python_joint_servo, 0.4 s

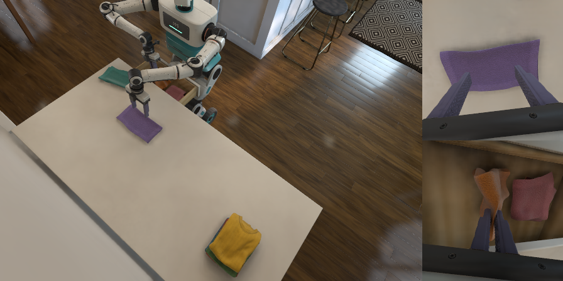R joints 81 41 -100 136 -114 68 -79, 302 -53 779, 9 30 -95, 3 95 30, 9. L joints 98 17 -92 51 -87 91 -145, 628 158 911, 8 0 -100, 0 100 0, 85. Torso joints 278. Base. Camera 1099 901 2128, -42 -23 -88, -62 78 9
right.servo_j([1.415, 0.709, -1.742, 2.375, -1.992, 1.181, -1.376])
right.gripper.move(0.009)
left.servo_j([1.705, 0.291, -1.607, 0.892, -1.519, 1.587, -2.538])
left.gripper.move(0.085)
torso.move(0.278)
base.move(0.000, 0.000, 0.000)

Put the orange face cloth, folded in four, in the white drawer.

right.servo_j([1.371, 0.840, -1.767, 2.400, -2.040, 1.087, -1.466])
right.gripper.move(0.006)
